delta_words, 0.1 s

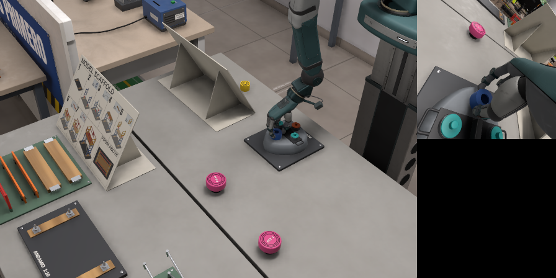R 248 1186 1398, 0 100 0, -95 0 -30, 17, tips 13 23 125, 27 66 125, 6 45 70. Base. Camera 1269, 0 66 75, 100 0 0

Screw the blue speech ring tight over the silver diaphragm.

R away 3 tipaway 0 close 14t507516495i492486495m500500499 B500500500
